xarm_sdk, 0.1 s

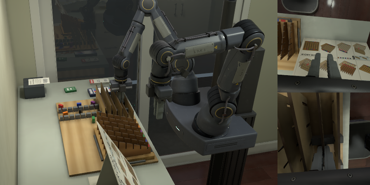R 361 -287 52, -1 0 -100, -100 1 1, 3. L 389 331 346, 0 0 -100, 1 100 0, 14. Base. Camera 780 1313 987, -27 -84 -47, -96 29 4
right.set_servo_cartesian([360.8, -286.5, 52.5, 179.6, 0.2, -90.3])
right.set_gripper_position(21)
left.set_servo_cartesian([388.7, 331.5, 345.6, 179.8, -0.1, 179.7])
left.set_gripper_position(108)
base.move(0.0, 0.0, 0.0)

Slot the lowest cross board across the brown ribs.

right.set_servo_cartesian([360.5, -286.1, 67.8, 179.6, 0.2, -90.3])
right.set_gripper_position(0)
left.set_servo_cartesian([388.8, 331.4, 345.6, 179.8, -0.1, 179.7])
base.move(0.0, -0.1, 0.0)
